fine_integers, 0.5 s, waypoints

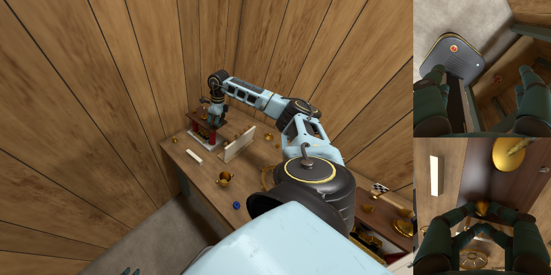R 480 -450 932, 0 0 -100, 32 -95 0, 17, tips 19 -16 131, 19 17 131, -19 5 127, -19 -6 127. L 240 171 709, 11 -37 -92, 67 -65 34, 112, tips 19 66 131, 19 -66 131, -19 -66 131, -19 66 131. Base. Head -42 45. Camera 112 -56 1375, 53 -47 -71, -67 -74 0
48016,-44991,93189,30982,5029,-31,1739,1897,-1619,13063,1857,1739,13087,-1857,545,12710,-1857,-582,12691,23953,17060,70941,25448,10248,-560,11170,1857,6608,13105,1857,-6607,13105,-1857,-6607,13105,-1857,6612,13102,0,0,0,-7314,7838

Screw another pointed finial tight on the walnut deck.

48677,-42885,93243,28084,-14113,10,247,1905,-68,12466,1857,-522,12055,-1857,-508,12105,-1857,508,12106,23931,17073,70944,25445,10246,-553,11170,1857,6610,13104,1857,-6607,13105,-1857,-6607,13105,-1857,6614,13102,16,-15,11,-7315,7834
